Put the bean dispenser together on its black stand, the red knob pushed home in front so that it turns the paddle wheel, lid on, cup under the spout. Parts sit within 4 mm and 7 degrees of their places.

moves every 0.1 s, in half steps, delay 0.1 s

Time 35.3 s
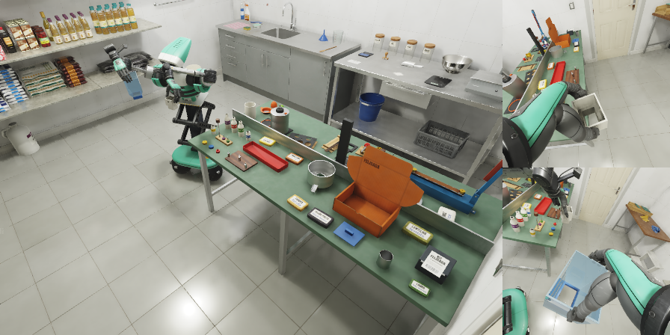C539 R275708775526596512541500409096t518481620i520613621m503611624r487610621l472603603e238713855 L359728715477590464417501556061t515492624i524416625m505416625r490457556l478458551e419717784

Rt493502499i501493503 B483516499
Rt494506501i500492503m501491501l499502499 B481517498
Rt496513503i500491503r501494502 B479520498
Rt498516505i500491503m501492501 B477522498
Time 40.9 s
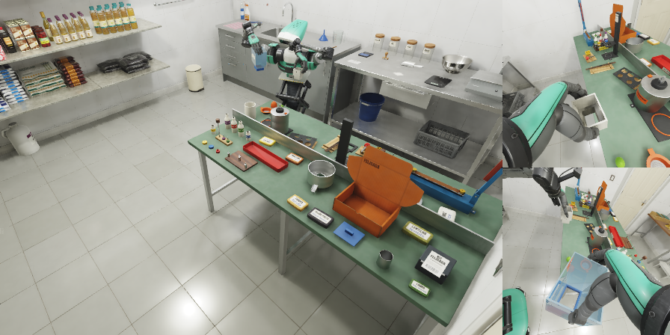C539 R513708893527596508530500404096t514479618i521611622m504610624r488610621l472606601e486713977 L589728823472590468425500566061t515492624i524416625m506416625r490457556l478458551e657717884

Rt498510503i500494502m501492501r500494502 B502504500
Rt499511503r500493502 B505509500
Rt499510503l500498501 B508514500
Rt498509502r500492502 B511519500
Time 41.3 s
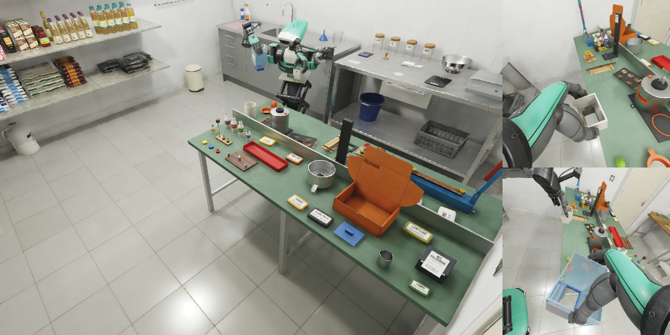C539 R514707892528596508529499404096t515480619i521611622m504610624r488610621l472607601e488713976 L590728822472590467425501566061t515492624i524416625m506416625r490457556l478458551e658717882

B514524500
Rt497508502l500501499 B516529500
B518534499
B521538499
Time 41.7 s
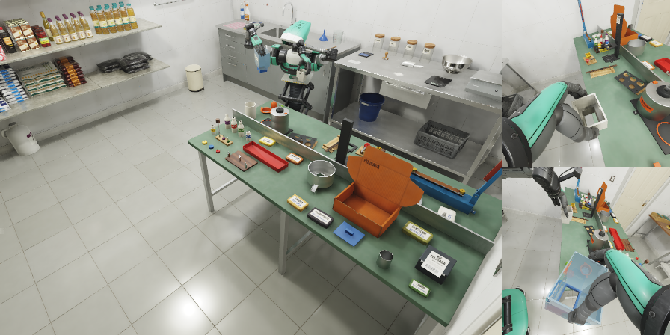C539 R520708882527596508529500404096t516481619i521612621m504610624r487610621l472605601e494714966 L596728812472590467425501566061t515492624i524416625m506416625r490457556l478458551e664717873

B524542499
B526546500
B527549500
B529552500
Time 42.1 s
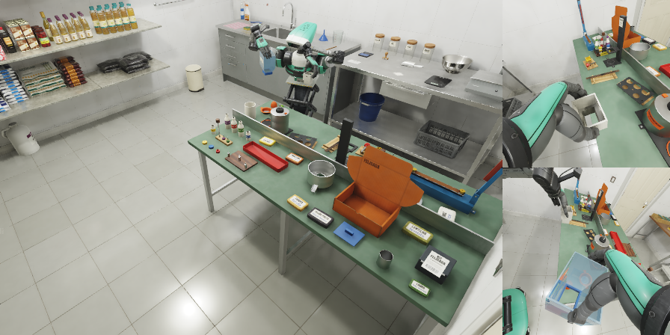C539 R531708866527596508529500404096t516480619i521612621m504610624r487610621l472606601e505713950 L607728796472590468425501566061t515492624i524416625m506416625r490457556l478458551e675717855

B531556499
Rt496507502r501493502 B533559499
B534561499
B535562500
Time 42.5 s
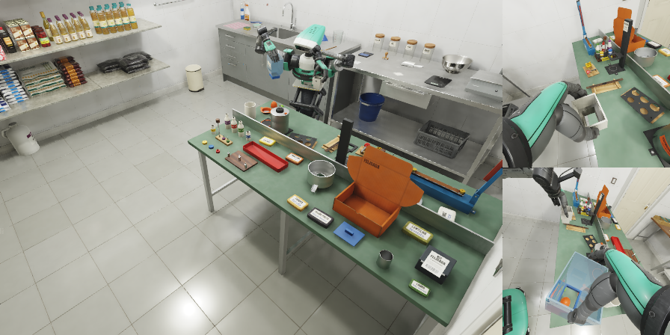C539 R545707844527596508529500404096t516480619i521612621m504610624r488610621l472606601e520713928 L621728773472590468425501566061t515492624i524416625m506416625r490457556l478458551e690717833

B535563499
B536565499
Rt497506501i499494502m500492501 B537566499
Rr500494502 B537566500
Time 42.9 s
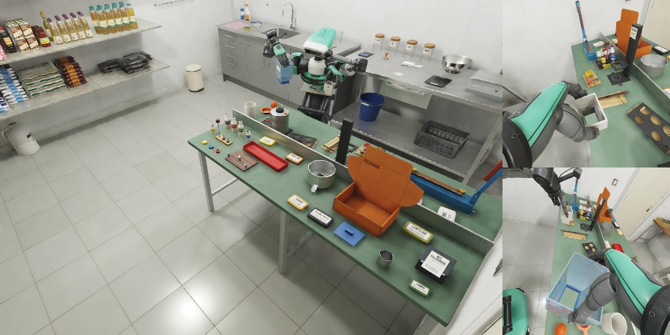C539 R562708817527596508529500404096t515480619i521611622m504610624r488610621l472606601e537713902 L638728747472590468425501566061t515492624i524416625m506416625r490457556l478458551e706717807

B536565499
Rt498511503i500494502r500493502 B536565499
Rt498515505i500492503m501491502 B536565499
Rt498516505i500491503m501490502r501492502 B535563500
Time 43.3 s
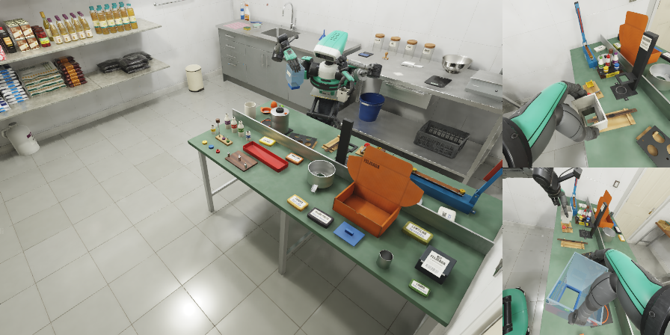C539 R580708790527596508529500404096t515480618i521611622m503610624r487610621l472606601e554714875 L655729720472590468425500567061t515492624i524416625m506416625r490457556l478458551e724717780

Rt498514504 B534561499
Rt497511503i500492503m501490502 B533559499
Rt496506501i500493503m501492502r501492502 B532557499
Rt496502499i500494502m501493501r501493502 B530554500
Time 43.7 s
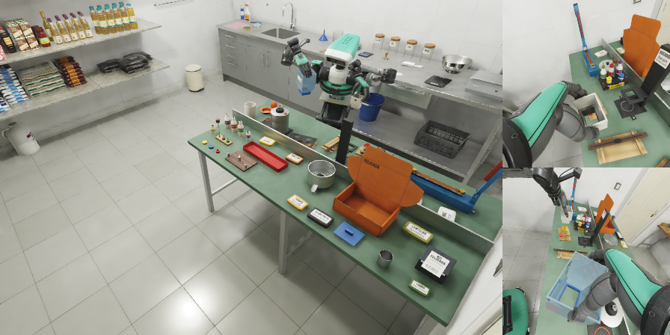C539 R596708765527596508528500404096t516481620i521612621m503611624r487610620l472606601e570713850 L671729694472590468426500567061t515492624i524416625m506416625r490457556l478458551e740717754

Rt496500498m501494500r500494502l500501500 B529551500
Rt497500499i500495502r500496501 B527548500
Rt498506502 B524544499
Rt499514504i500491503m501493501r500495501l500497502 B522539499
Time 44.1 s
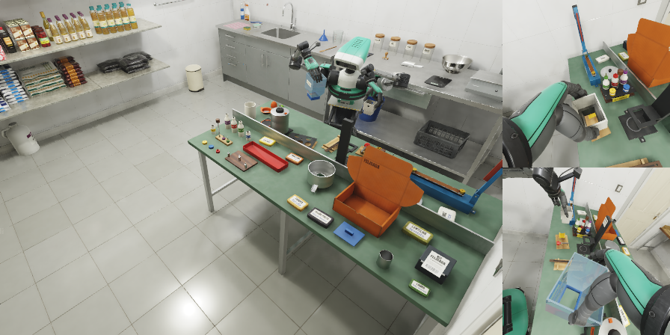C539 R610708744527596508528500404096t514479618i521611622m504610624r487609621l472607600e584713828 L685728673472590468426500567061t515492624i524416625m506416625r490457556l478458551e753717732

Rt499519506i500489504m501491502 B520535500
Rt499517505i500489503l500497502 B517531500
Rt498514504m501489502 B514526500
Rt497510502i500491503m501491501 B512521500
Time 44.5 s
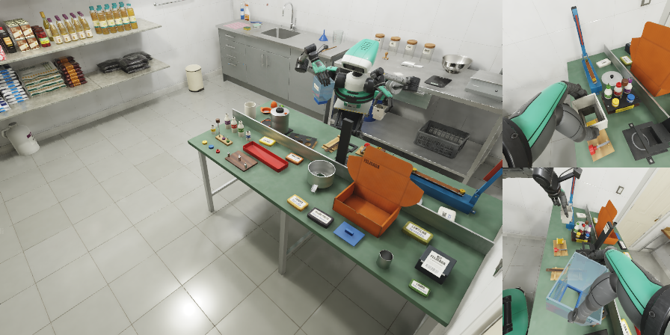C539 R619708729527596508528500404096t515481619i521612622m504611624r487610620l472606601e594713814 L694729658472590468426500567061t515492624i524416625m506416625r490457556l478458551e763717718

Rt496507501i500492503m501492501 B510517500
Rt496505500i500493502r501495502 B507512499
Rt496504500 B503506499
Rt496507502i500493503m501491502r501494502
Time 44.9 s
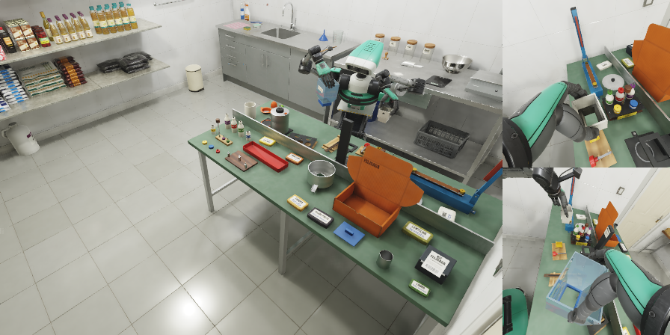C539 R623708721527596508528500404096t516481619i521612621m504611624r487610620l472605602e598713806 L699729650472590468426500567061t515492624i524416625m506416625r490457556l478458551e767717710

Rt497515505i500490504m501490502r501493502
Rt498522506i499486505m501489502r500492502
Rt498518505i499488504
Rt498512503i500491503m501491501r500493502
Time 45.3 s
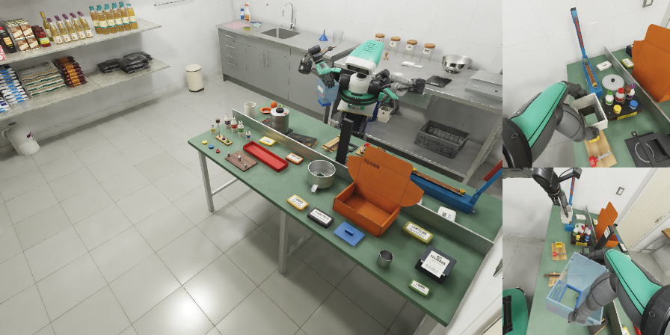C539 R623707722528596508528500404096t515480619i521611622m504610624r487610620l472605602e598713806 L698728651472590468426501567061t515492624i524416625m506416625r490457556l478458551e767717710

Rt496505500i500493502m501493501r501493502
Rt496501499i500494502m501494501r501494502l499499501
Rt496499498i500495502m501495501r501495501
Rt497503500m501494501r501496501
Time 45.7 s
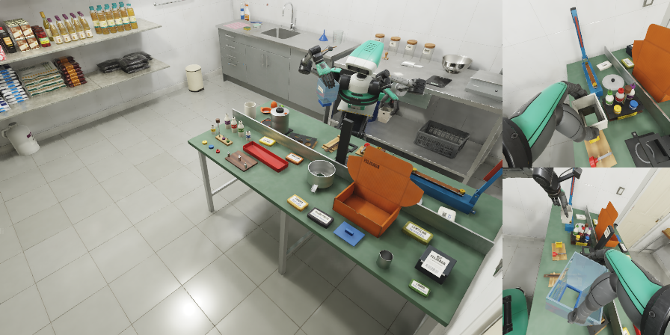C539 R623708721527596508528500404096t515479618i521611621m504610624r487610621l472605602e598713806 L699728650472590468426501567061t515492624i524416625m506416625r490457556l478458551e768717710

Rt498511503i500494502m501494500
Rt499514505i500491503m500492501l500499501 L500500500
Rt499514505r500495501 L486508497501502501500
Rt498515504i500490503m500491501 L468520492501506501500t502475497i499513499
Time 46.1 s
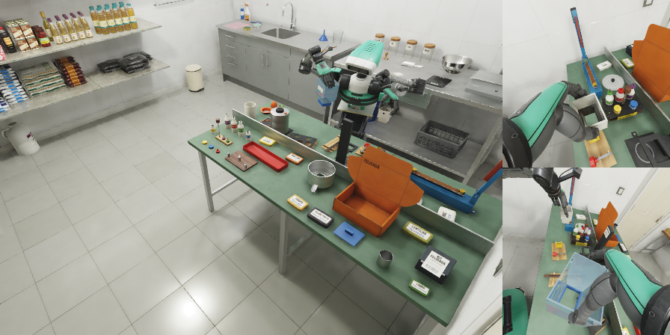C539 R623708722527596508528500404096t515480618i521611622m504610624r488610620l471605602e598713806 L698728650472590468426501567061t515492624i524416625m506416625r490457556l478458551e767717710

Rt497512503i500491503 L444538488500510503500
Rt496507501i500492503m501492501 L427550485501512504500
Rt496503500i500493503m501492502r501494502 L415558485503514503500
Rt495502500 L413560485503512503500
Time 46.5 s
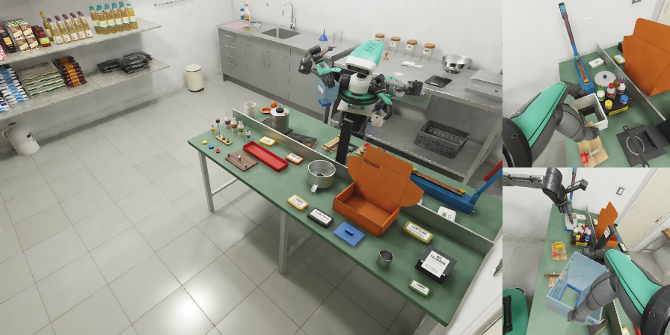C539 R623708722527596508528500404096t516481620i521612621m503611623r487611620l471605602e598713806 L687736648468590471430498572061t515492624i524416625m506416625r490457556l478458551e761720708

Rt496503500r501495502 L411562489e432514496
Ri500495502 L410560490497502500500
Rt498505501m501495501l499499500 L412558490496500499500
Rt499508502m501494500r501495501 L418554490497496497500
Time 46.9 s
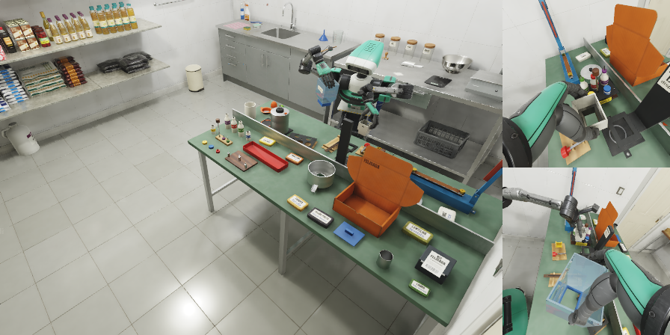C539 R623708722527596508528500404096t514479618i521610622m504609624r487609621l472604602e598713806 L668749645466590474434497575061t515492625i524416625m506416625r490457556l478458551e746723706

Rt499510504i500495502r501495502l499500500 L436542492497494497500
Rt499511504m501493501l500501499 L455526496497496497500
Rt499512504i500493502m501492501r501494502 L479512498
Rt498509502i500493502r501492502
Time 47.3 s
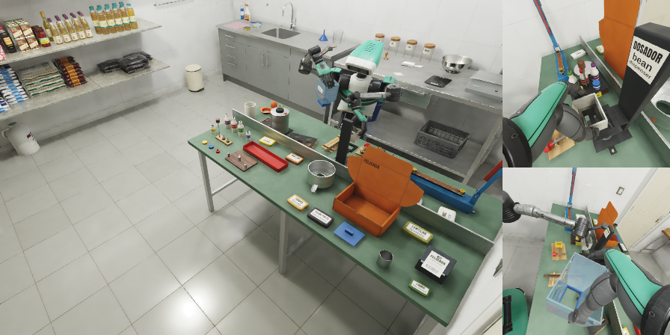C539 R623708721528596508528500404096t515480619i521611622m504610624r487610621l471605602e598713806 L654759643469591472432500574061t515492625i524416625m506416625r490457556l478458551e730728709

Rt497505500i500493502m501493501l499499501
Rt496502499i500494502l501501500 L501498501
Rt496504500m500492501r501493502
Rt497512504i500492503m500492502
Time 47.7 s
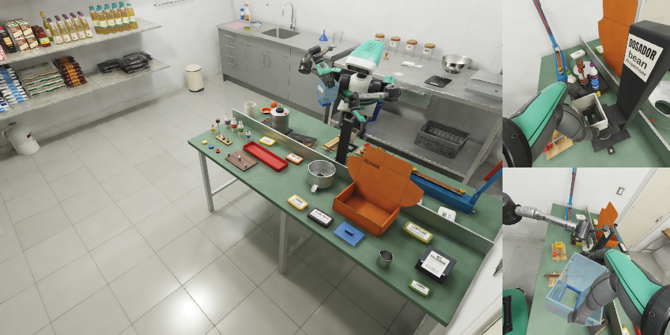C539 R624708722527596508528500404096t515479618i521611621m504610624r488609621l471605601e598713806 L653759643469591471432500574061t515492625i524416625m506416625r490457556l478458551e729729709

Rt498519506i500489504m500490502r500493502l500499501
Rt499520506
Rt498516504i500490503l500498501
Rt497510502i500492503m501491501l500498501
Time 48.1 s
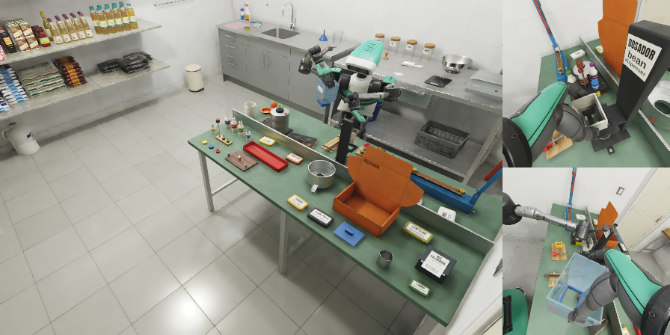C539 R623708722528596508528500404096t516481619i521611622m503610624r487610620l472606601e598713806 L653759643469591471432500574061t515492625i524416625m506416625r490457556l478458551e729729709

Rt495504500i500494502m501493501r501492502
Rt495500499i500494502m501494501r501493502l499500500 L501496501
Rt495500499r501494502
Rt496503500m501494501r501496501
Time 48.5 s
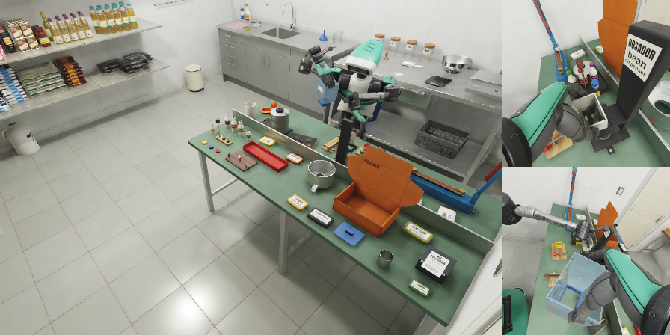C539 R623708722528596508528500404096t515479618i521611622m504610624r487609621l473603603e598713806 L653759643469591471432500574061t515492625i524416625m506416625r490457556l478458551e729729709

Rt498510503i500495502m501494501r501496501
Rt499514504i500493502m501493500r501495501l499502499
Rt499516505i500492503m501492501 L497502494500498500500
Rt498513504l499500500 L489510486
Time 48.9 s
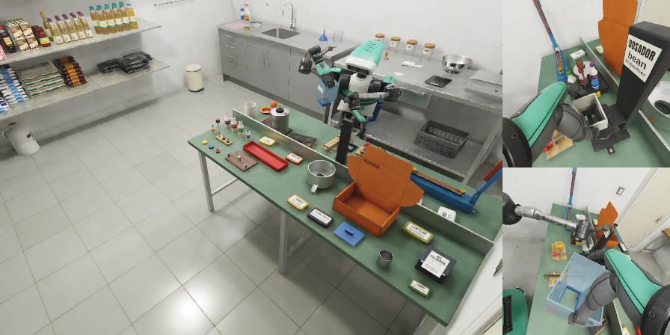C539 R623708722528596508528500404096t515480618i521610622m504610624r487609621l472603603e598713806 L653759643469591471432500574061t515492625i524416625m506416625r490457556l478458551e729728709

Rt498511503m501490502 L483518480501498501500
Rt497508502i500492503m501491502l499499500 L485520479
Rt496504500i500493502m501492501l499500500 L489518483
Rt496501499i500494502m501493501r501494502l499501499 L494516491
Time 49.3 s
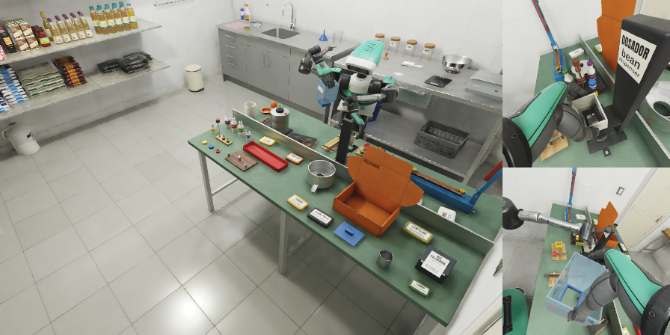C539 R623708722527596508528500404096t516481620i521612621m504611624r487610620l472604602e598713806 L651762639469591472431499573061t515492625i524416625m506416625r490457556l478458551e723731711

Rt497500499i500495502m501494501r501495502l499502499 L497514497
Rt498505501m501494501l499501499 L500516500500498500500
Rt499513504i500493502m500493501r501495502l500501499 L500520500
Rt499515505i499492503m500492501r500494502 L500524500
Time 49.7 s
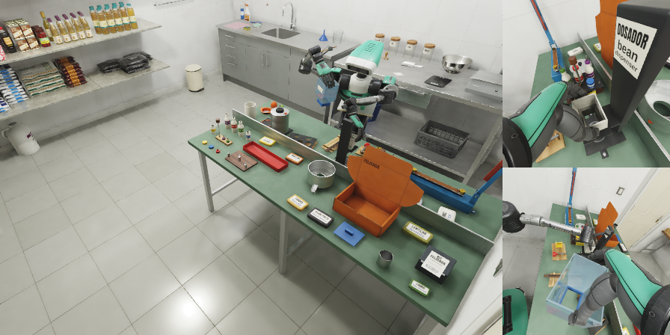C539 R623708722527596508528500404096t514478618i521610622m504609624r488609621l471606601e598713806 L650766638469591471431499572061t515492625i524416625m506416625r490457556l478458551e721733711

Rt499517505i499489504m500488502r500493502 L500524500
Rt498515504r500491502 L501522501
Rt497510503i500490504m501489503r501491502 L501518501
Rt496505501i500492503m501490502r501492502 L501512501
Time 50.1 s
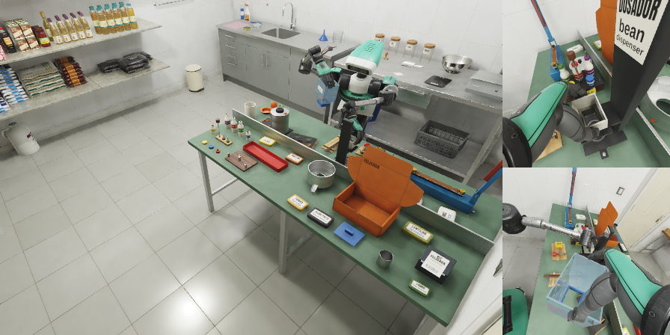C539 R623708722528596508528500404096t516482620i520611622m503611624r487611621l472606600e598713806 L649771638469591471431499572061t515492625i524416625m506416625r490457556l478458551e722736710

Rt496503500m501491502r501494502 L500506500
Rt497502499i500495502m501493501r501496501 L500502500
Rt498501500i500498501m502494501
Rt499501500m501496501
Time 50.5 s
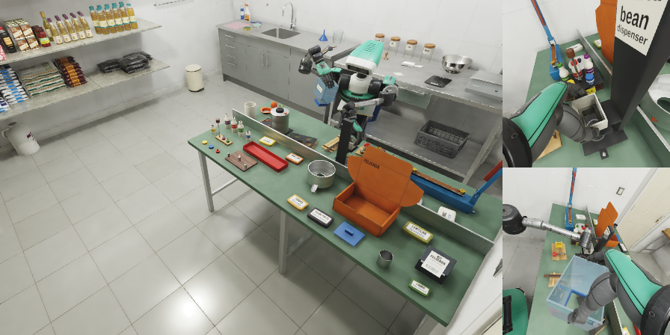C539 R623708722528596508528500404096t515479618i521607624m503609625r487609621l472606600e598713806 L649773638469591471431500572061t515492625i524416625m506416625r490457556l478458551e722737710

Rt499503501m501495500r500498501l500499501
Rt499505502i500498501r500498501l500501500
Rl500499501
Rt500506502m501494501r500496501l500501500
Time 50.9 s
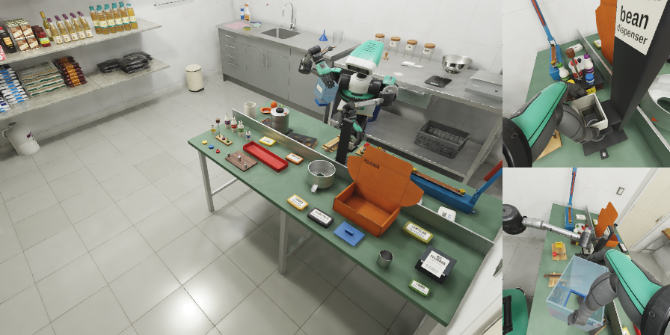C539 R623708722528596508528500404096t515478618i521608624m504609625r488609621l472607601e598713806 L649773638469591471431500572061t516492625i524416625m506416625r490457556l478458551e722737710

Rm501494501l500498501
R501510501t499505501m501495501l500499501 Lt501486499i499507500m500506499
R504536504m501494501l500497502 Lt500499500i500501500m500501500
R506564506t497506502i499496501 Lt500501500i500499500m500499500
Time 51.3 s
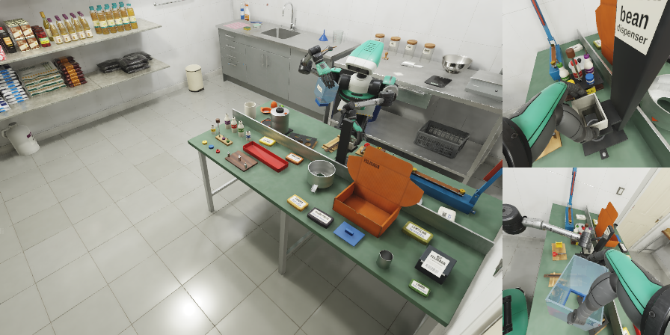C539 R624708722527596508528500404096t516479618i521608623m504609625r487609621l472605602e598714807 L649773638469591471431500572061t516492624i524416625m506416625r490457556l478458551e722737710

R507586507t497508503m501493501l499499501 Lt500501500i500498500m500498500
R508600509t497509503r501496501e471542539 Lt500501500i500498500m500498500
R510606510t498510503i500496502e474544542 Lt500502500i500497500m500497500
R511606511t497508502e477544539 L503492503t500505500i500495500m500495500r500501502l500501501e507488502
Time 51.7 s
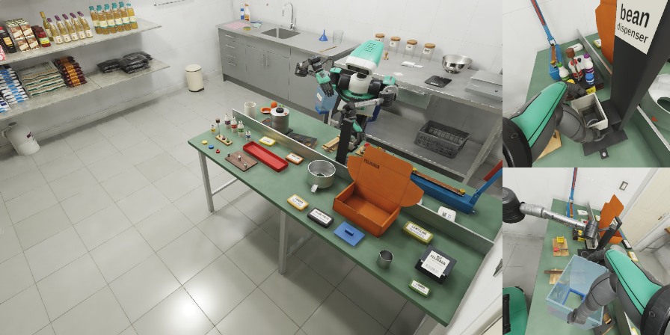C539 R625726723527596508528500404096t516480619i521608623m503610625r487609621l472605602e592723813 L649774638469591471431499572065t516494624i524414625m506414625r490457556l478458551e722737710

R511606511t497507502m502493501e481544535 L508480506t500503500r500502506l501502505
R510602510t496505501m502493501e485538531 L513466510r500501504l500501504
R510598510t496503500i500496501m502494501r501496501e488536525 L515458516r500503504l501502504
R508584509t496502500e491530522 L515456516t499500500r500502504l501501504
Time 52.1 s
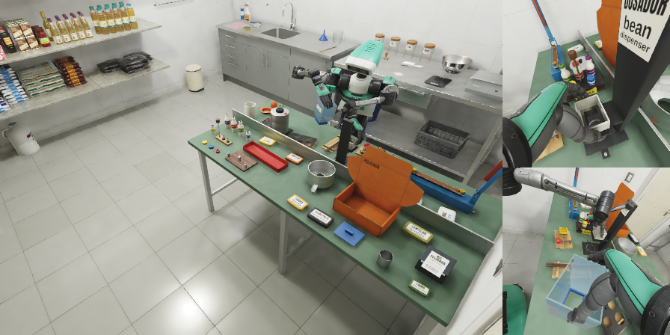C539 R627749725527596508528500404096t516480619i521609623m504610624r487610621l472605602e588732821 L651770639469591471431499572074t516498624i524409625m506409625r490459560l478460554e724734710

R507572507m501493501e494524517 L514462512l501501504
R506558506t498508502r501497501e496518513 L508476509
R504544504t499514504i499496502m501493501 L504490504r500500502
R504528501t499515505i499495502m501492501l499498501 Lr500499501
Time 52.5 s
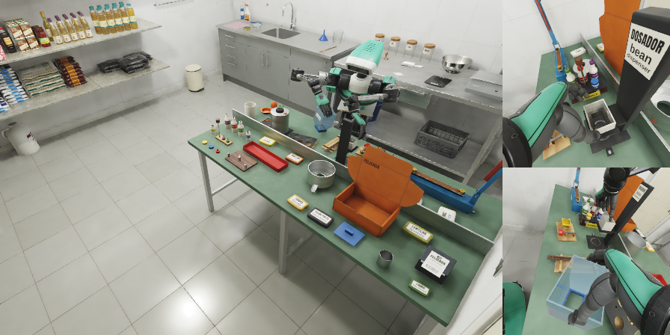C539 R628766726528596508528500404096t515479618i521608623m504609625r488609621l472605602e586737825 L653763641469591471431499572074t515498624i524409625m506409625r490461564l479461559e727730709

R503518503t498513504i499493503m501490502r501494502 L500498500r500499501
R494512506499500496500t496509502i499494502m501491501l499497502
R479510512493500487500t496505501i499495502m502492502r501494502l499497502
R467508518489502480500t495502499i500498501m502493501
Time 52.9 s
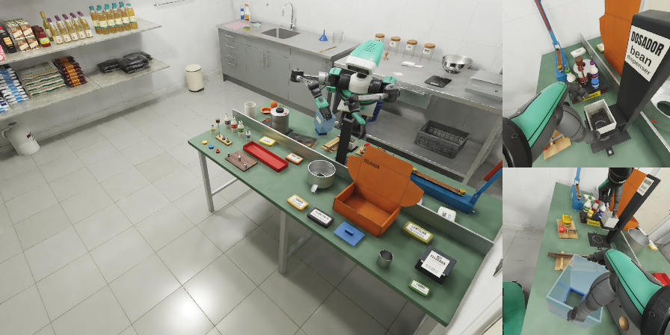C539 R629771727529596507528499404096t517482620i521607624m503612624r487611620l472603603e586739827 L653762641469591472431499572074t515498624i524409625m506409625r490460566l479461559e727729709

R463512519489502477500t495500499l499499500
R470510515492500483500t496500499
R484506510497500491500t498502501m501493501
Rt498507503m500493501l499500500
